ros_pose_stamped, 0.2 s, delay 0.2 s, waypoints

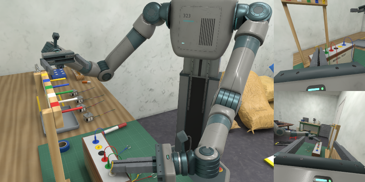R 593 -401 342, 52 85 -7, 85 -52 3, 128. L 819 -76 158, 39 -92 -8, -92 -39 0, 5. Camera 1254 196 628, -83 -38 -41, -42 91 -1
right_pose: {position: {x: 0.5926, y: -0.4005, z: 0.3425}, orientation: {x: -0.633, y: -0.366, z: -0.599, w: 0.326}}
right_gripper: {position: 0.1280}
left_pose: {position: {x: 0.8193, y: -0.0757, z: 0.1583}, orientation: {x: 0.613, y: -0.407, z: 0.565, w: 0.374}}
left_gripper: {position: 0.0046}

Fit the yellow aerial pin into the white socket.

right_pose: {position: {x: 0.5931, y: -0.3999, z: 0.3425}, orientation: {x: -0.633, y: -0.367, z: -0.599, w: 0.326}}
left_pose: {position: {x: 0.8199, y: -0.0756, z: 0.1423}, orientation: {x: 0.615, y: -0.410, z: 0.561, w: 0.373}}
left_gripper: {position: 0.0000}
